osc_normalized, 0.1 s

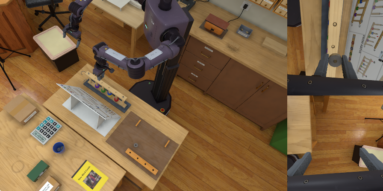R 634 -284 1111, 34 -3 -94, 57 -79 23, 110. L 517 79 1079, 11 3 -99, 84 53 11, 29. Base. Camera 641 887 2326, -25 -40 -88, -92 38 9

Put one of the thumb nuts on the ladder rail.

[0.000, 0.000, 0.000, 0.000, 0.000, 0.000, -1.00, 0.074, -0.116, 0.000, -0.006, 0.035, 0.001, 0.99, 0.000, 0.000, 0.000]
